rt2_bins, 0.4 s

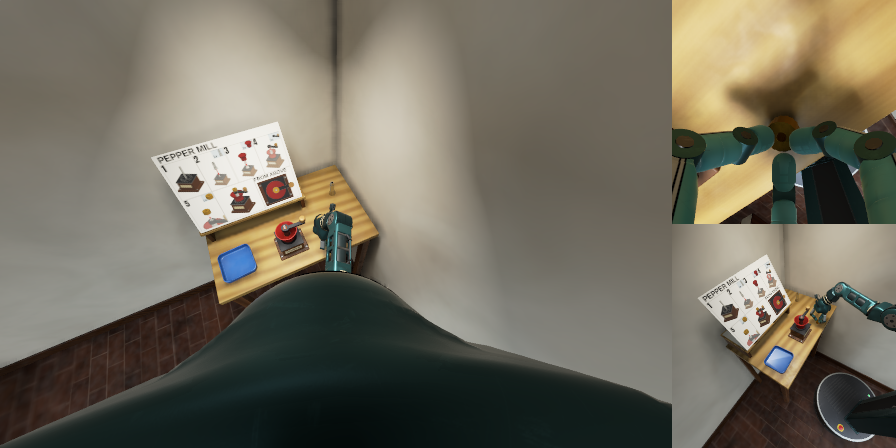R 507 -2 33, 0 0 -100, -77 -64 0, 13, tips 0 -17 147, 12 7 146, -12 7 146. Base. Camera 98 -6 875, 50 -4 -87, -8 -100 0

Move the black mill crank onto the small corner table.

0 129 134 198 128 129 171 182 128 115 134 145 138 136 111 137 136 128 128 128
